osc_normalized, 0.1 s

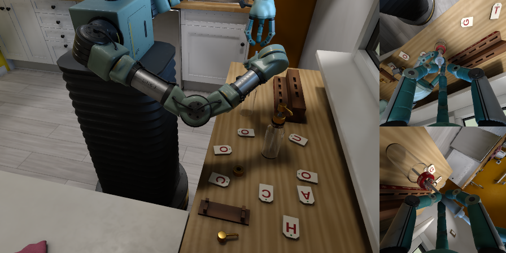R 534 77 218, -19 80 -57, -13 55 82, 13, tips 0 -11 144, 15 6 146, -15 5 146. L 532 98 325, 2 0 -100, 5 100 0, 21, tips 0 19 147, 16 -9 146, -16 -9 146. Base. Camera 512 -875 701, -19 74 -64, 97 24 0

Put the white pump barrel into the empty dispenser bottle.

[0.000, 0.000, 0.000, 0.000, 0.000, 0.000, 1.00, 0.000, 0.000, 0.000, 0.000, 0.000, 0.000, 0.000, 0.000, 0.000, 0.000, 0.000, 0.000, 0.000, 0.000, 0.000, 0.70, 0.000, 0.000, 0.000, 0.000, 0.000, 0.000, 0.000, 0.000, 0.000, 0.000, 0.000, 0.000]
